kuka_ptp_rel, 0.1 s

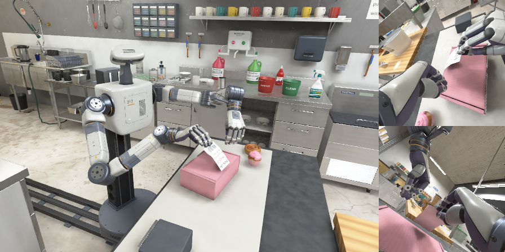R joints 42 22 -44 113 -26 -50 51, 660 -53 1044, 90 10 -42, 40 16 90, 0, tips 15 41 124, 21 53 125, 4 51 126, -12 46 121, -28 49 109. L joints 88 20 -63 61 86 -76 -3, 689 57 1025, -10 -10 -99, -72 69 0, 0, tips 15 -43 124, 21 -54 125, 4 -50 125, -12 -51 122, -28 -53 109. Torso joints 599. Camera 1129 -774 1484, -57 72 -39, 77 63 3

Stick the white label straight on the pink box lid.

R: PTP_REL {A1 0.19, A2 -0.16, A3 -0.20, A4 -0.04, A5 -0.05, A6 -0.24, A7 0.03}
R: GRIP(0.1)
L: PTP_REL {A1 0.10, A2 -0.20, A3 -0.02, A4 -0.21, A5 -0.01, A6 -0.01, A7 0.01}
SET_torso({t1 -0.8})
